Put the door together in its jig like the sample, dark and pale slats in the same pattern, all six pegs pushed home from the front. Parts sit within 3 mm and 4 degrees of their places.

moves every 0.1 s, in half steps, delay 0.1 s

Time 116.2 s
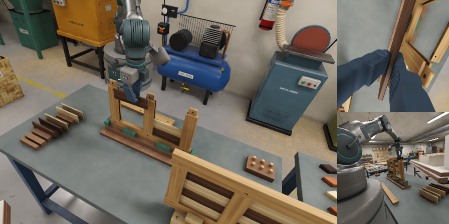C539 R483611403497600507542495590007e463535491

R604458510494500499500
R607466510495500497500
R608478515495500497500
R602490517495500497500
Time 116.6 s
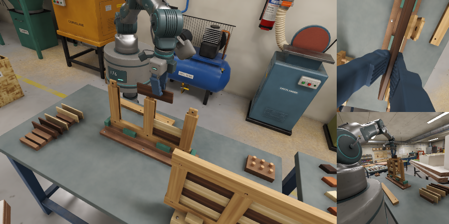C539 R509603405498600502543499591007e476539492

R578506516
R550518511497500497500
R521514506
R504504505
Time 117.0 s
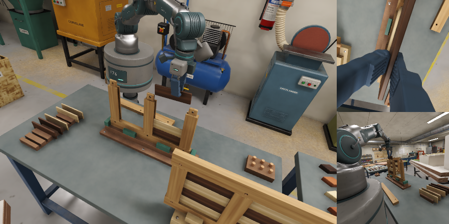C539 R521605406499600500542500591007e482543493

hold
hold
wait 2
R497498505
R495498507
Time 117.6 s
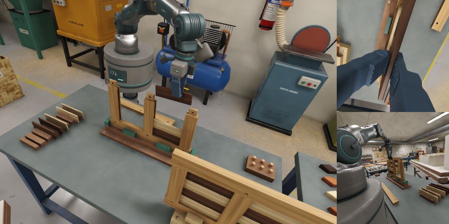C539 R521606407500600500542500591007e482542493

hold
R497496505
hold
hold
R497514505
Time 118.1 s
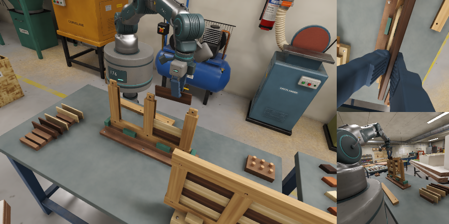C539 R521606407500600500542500591007e482542493

R497532505
R498540504498500501500
R498536504
R498532504
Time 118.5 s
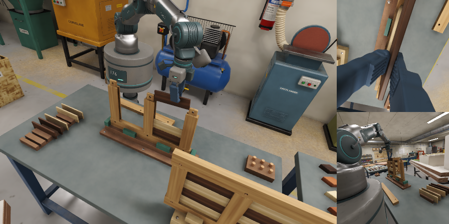C539 R521614407499600500542500591007e482542493

R498524504
R498512504
hold
hold
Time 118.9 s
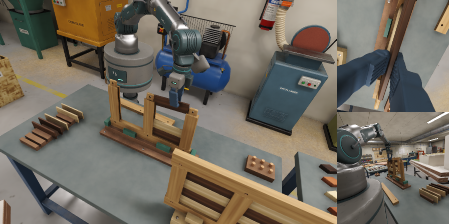C539 R521618407499600500542501591007e482542493

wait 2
R500522503
R500548503
R498574504
R497578503
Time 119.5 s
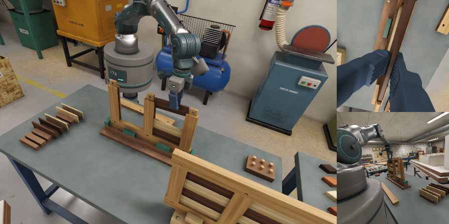C539 R521625407499600500542500591007e483545492

R498566504
R498548504
R498530504
R498522504
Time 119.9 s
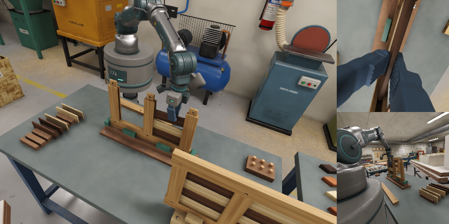C539 R521638407499600500542500591007e484548490

R500512503
hold
hold
hold
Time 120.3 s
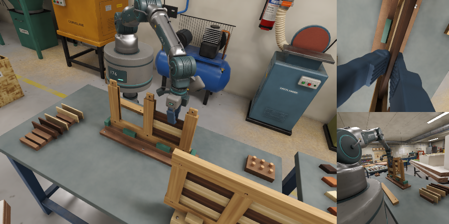C539 R521640407499600500542501591007e484549490

R500498503500500500500
hold
hold
R498498504
R498496504
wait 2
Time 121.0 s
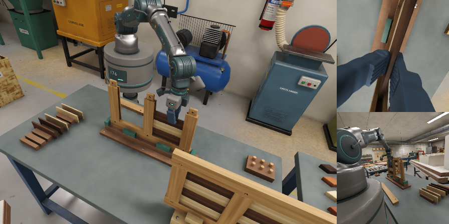C539 R521640407499600500542501591007e484549490

hold
hold
R500496503500500500510
R500496503500500500507
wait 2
R498488504
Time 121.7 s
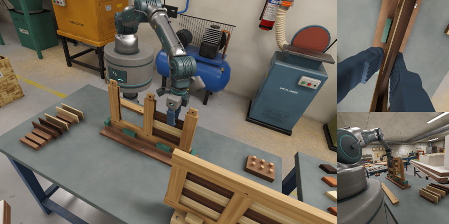C539 R521640406499600500542500591017e484550490

R498472507
R488454505
R467438498500500497500
R440442490
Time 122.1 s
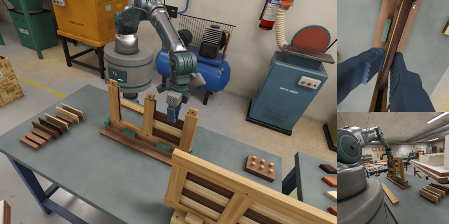C539 R520634407499600500542501591014e482545491

R409462484502502499500
R395484483503502497500
R389496485
R389502491502500499500
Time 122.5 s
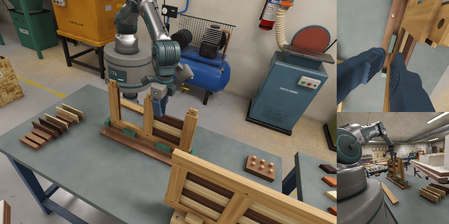C539 R501627403501600502543498590014e470540490

R390508495503500500500
R389514498504500499500
R389518501504502499500
R389522503504502499500
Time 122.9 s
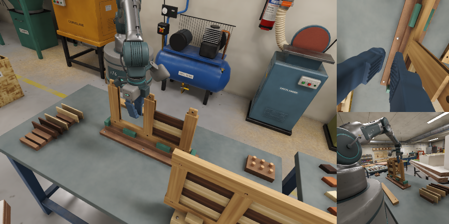C539 R477630401502600504543495590014e459538488

R391524507
R392526511502500499500
R393526515502502499500
R392528519502502499500
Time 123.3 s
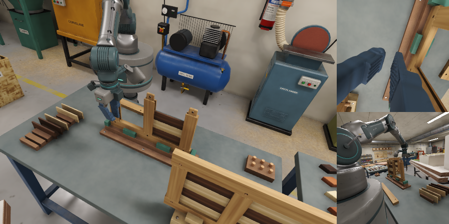C539 R455636402504600506544493590014e447538487

R394530522502502499500
R395530527
R399532534500502500500
R401532540
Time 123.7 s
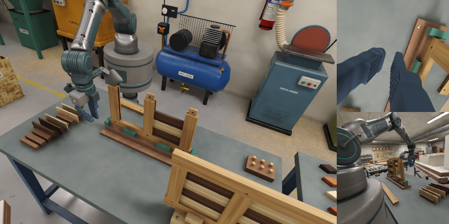C539 R432643407505600507545491589014e435537488

R405534545500502500500
R408538552498502501500
R415540560
R421540568498500501500
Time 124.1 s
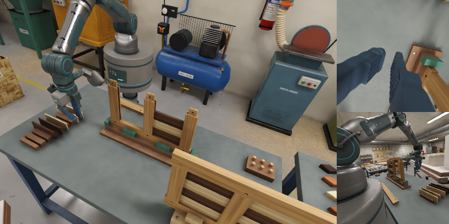C539 R415650415506600507546492589014e427536490

R426540574497498503500
R433542579
R439542584498498504500
R441542585497498505500
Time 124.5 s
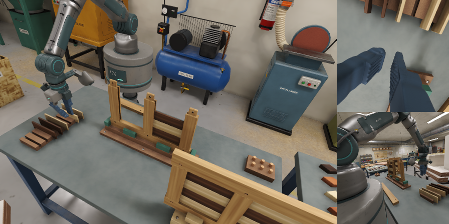C539 R399660429505600505545494589014e418533495

R442542587497496505500
R445542587495498504500
R448540587495498504500
R456532578
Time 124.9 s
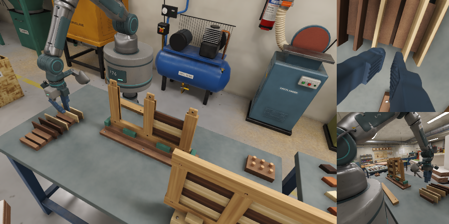C539 R385670449502600501543498590014e408530501

R464524560498500504500
R479516538
R494506518
hold
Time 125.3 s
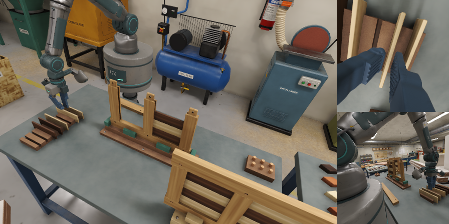C539 R378676460500600499543501590014e403530504

hold
hold
hold
hold
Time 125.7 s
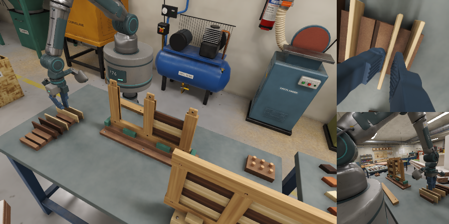C539 R378676460500600500543500590014e403530503

R503498497
hold
hold
hold
R512514498
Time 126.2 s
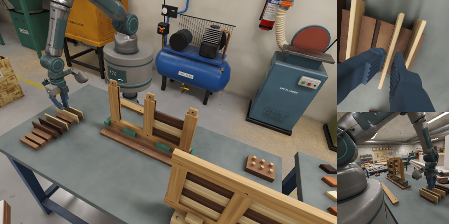C539 R379676460500600500543500590014e404530503

R521532493
R525544490
R525546490
R519536492
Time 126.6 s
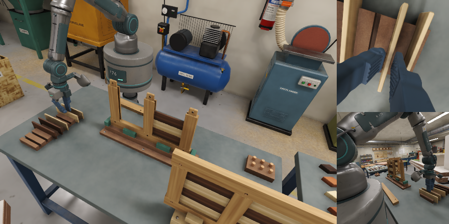C539 R382683458500600500543500590014e404536498

R512524493
R507510496
R504502499
R501498502
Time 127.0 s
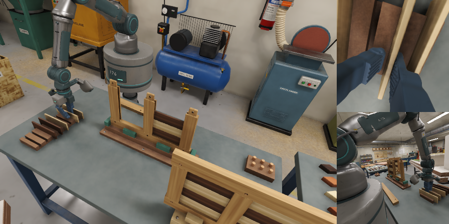C539 R385688457500600500543500590014e405539496

R500498503500498500486
hold
hold
hold
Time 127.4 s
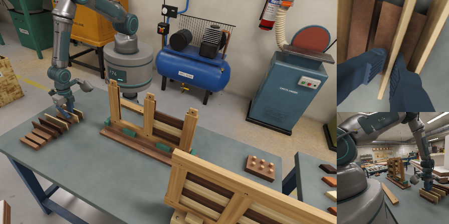C539 R385688457500600500542500591007e405539496

hold
hold
R501476502
R503454500
R506436498
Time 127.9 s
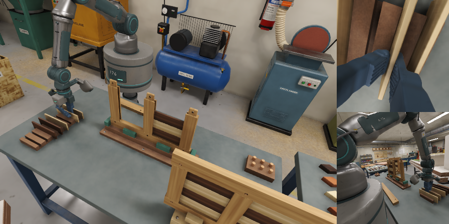C539 R385687457500600500542500591007e405538497

R515432493
R536428481
R558426470504500499500
R573430463504498499500
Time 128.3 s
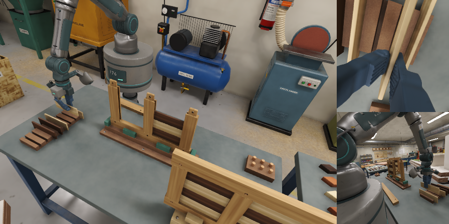C539 R390671454500600500542500591007e413526502

R581434459504498499500
R583438460503498497500
R583440460503498497500
R582442458502498499500
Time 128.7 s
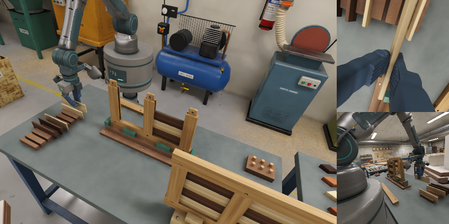C539 R404659446500600503541497591007e423522503

R582442458502498499500
R583442460502498499500
R585444461502498499500
R585444461
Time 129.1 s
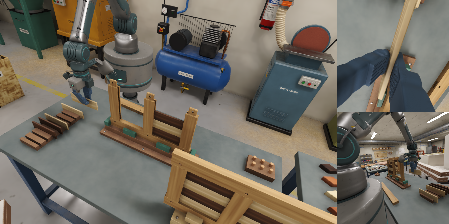C539 R424646436500600505540495592007e436518503

R583444460502500499500
R585444461
R586446463
R587448464500500500500
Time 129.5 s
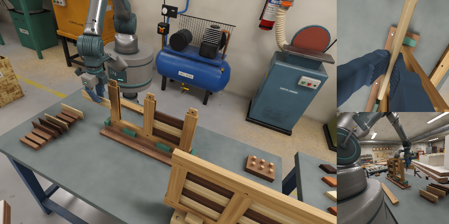C539 R440636429500600506540494591007e443518503

R587448464
R587448464500500500500
R587448467
R588448469500498500500
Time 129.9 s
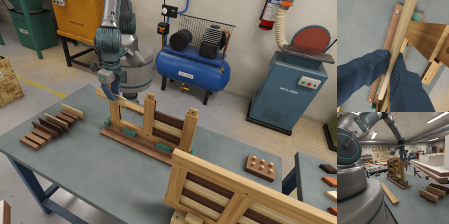C539 R459625421499600507540494591007e452519502

R588448469498498501500
R590448470
R591448475496500501500
R593450478
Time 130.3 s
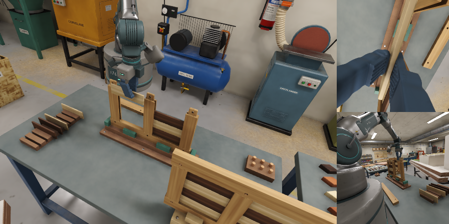C539 R478614413498600506540495592007e461524499

R596454481496500501500
R598460481494500499500
R599466485493502498500
R602476491495504497500
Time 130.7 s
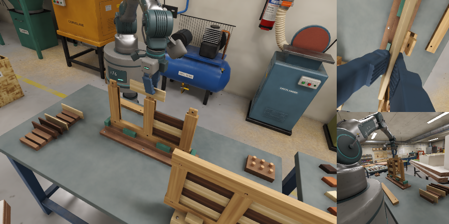C539 R499605408497600503540498592007e471531496

R598490497496504495500
R575510500497502497500
R545520502497502497500
R518516503
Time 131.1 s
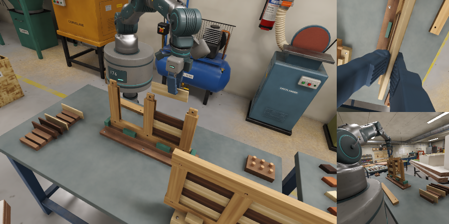C539 R520604407499600501542500591007e482542493

hold
hold
hold
hold
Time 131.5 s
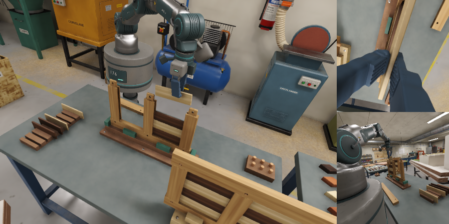C539 R521606406500600500543500590007e482542493

hold
R497496505
R495496507
hold
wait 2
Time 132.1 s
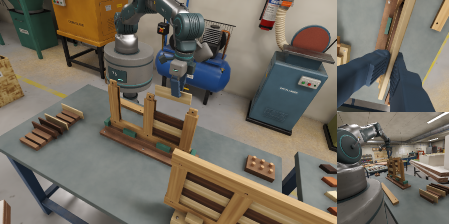C539 R521606407500600500543500590007e482541494

R497504505
R497514505
R497524505
R498530504
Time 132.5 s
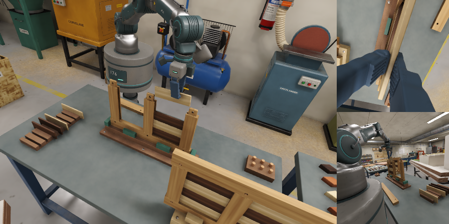C539 R521609407500600500543500590007e482541494

R498532504
R498528504
R498524504
R498518504
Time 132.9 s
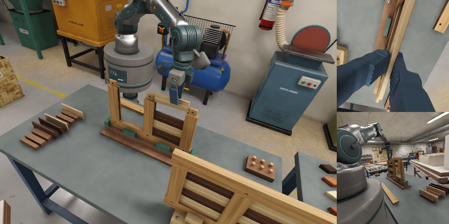C539 R521615407500600500543500590007e482541493

R498510504
hold
hold
hold
R500518503
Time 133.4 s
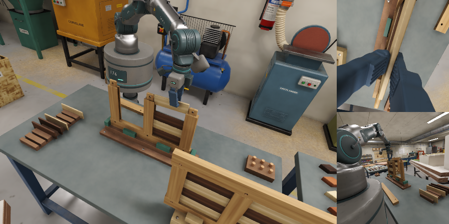C539 R521617407500600500543500590007e482542493

R500536503
R498542504
R498532504
R498524504
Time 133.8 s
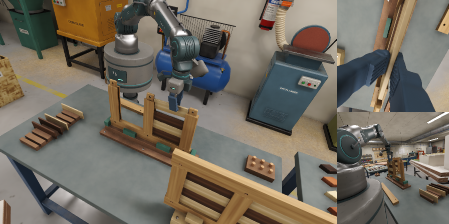C539 R521625407500600500543500590007e482544492

R498518504
hold
R500504503
hold
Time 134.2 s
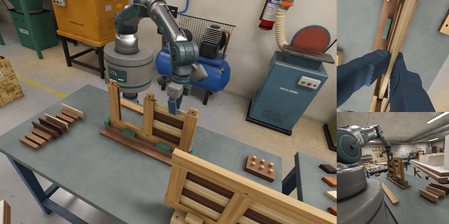C539 R521627407499600500543500590007e483545492

hold
R498496504500500500500
hold
hold
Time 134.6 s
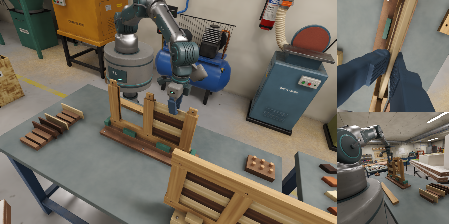C539 R521627407499600500543500590007e483545492

hold
R498496504500500500510
R498496504500500500507
hold
hold
